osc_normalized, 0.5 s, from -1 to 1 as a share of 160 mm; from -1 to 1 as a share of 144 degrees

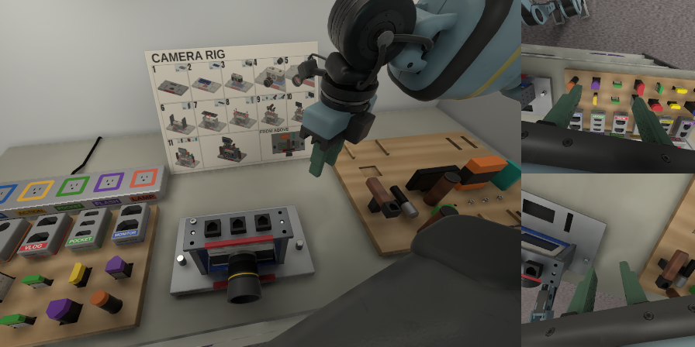R 402 -262 196, 2 1 -100, 26 -96 -1, 32. L 368 271 270, 0 0 -100, 42 91 0, 70. Base. Head -27 47. Camera 200 -36 468, 61 -31 -73, -45 -89 0

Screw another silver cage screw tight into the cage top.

[-0.199, -0.751, -0.039, -0.003, -0.002, 0.239, 0.42, 0.000, 0.000, 0.000, 0.000, 0.000, 0.000, -0.27, 0.000, 0.000, 0.000, 0.000, 0.000]
